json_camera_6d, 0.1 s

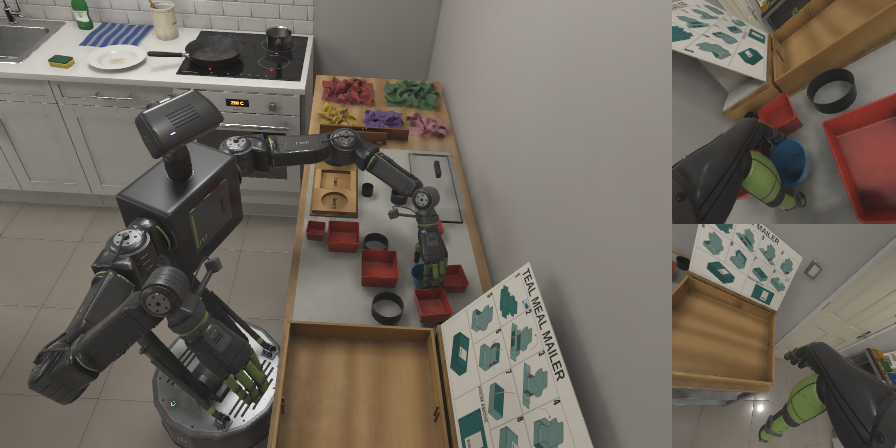R -186 276 906, -5 72 69, 90 33 -28, 96, tips 15 -12 123, 21 106 124, 4 106 125, -13 107 122, -28 104 102. L 257 141 1447, -5 72 69, -23 -68 70, 83, tips 15 2 124, 20 -95 127, 4 -96 126, -13 -96 121, -28 -97 106. Base. Camera 1140, 5 -72 -69
{"right": {"position": [-0.186, 0.276, 0.906], "rotation": [0.432, -0.609, 0.666, 0.901, 0.329, -0.283], "gripper": 0.096, "thumb": [0.015, -0.012, 0.123], "index": [0.021, 0.106, 0.124], "middle": [0.004, 0.106, 0.125], "ring": [-0.013, 0.107, 0.122], "little": [-0.028, 0.104, 0.102]}, "left": {"position": [0.257, 0.141, 1.447], "rotation": [-0.972, 0.125, -0.197, -0.229, -0.679, 0.697], "gripper": 0.083, "thumb": [0.015, 0.002, 0.124], "index": [0.020, -0.095, 0.127], "middle": [0.004, -0.096, 0.126], "ring": [-0.013, -0.096, 0.121], "little": [-0.028, -0.097, 0.106]}, "base": [0.000, 0.000, 0.000]}

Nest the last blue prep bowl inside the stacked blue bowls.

{"right": {"position": [-0.187, 0.276, 0.906], "rotation": [0.432, -0.608, 0.666, 0.901, 0.328, -0.284], "gripper": 0.096, "thumb": [0.015, -0.012, 0.123], "index": [0.021, 0.106, 0.124], "middle": [0.004, 0.106, 0.125], "ring": [-0.013, 0.107, 0.122], "little": [-0.028, 0.104, 0.102]}, "left": {"position": [0.257, 0.143, 1.448], "rotation": [-0.972, 0.126, -0.196, -0.229, -0.678, 0.698], "gripper": 0.081, "thumb": [0.015, -0.002, 0.125], "index": [0.021, -0.101, 0.126], "middle": [0.004, -0.096, 0.125], "ring": [-0.013, -0.096, 0.121], "little": [-0.028, -0.097, 0.106]}, "base": [0.000, 0.000, 0.000]}
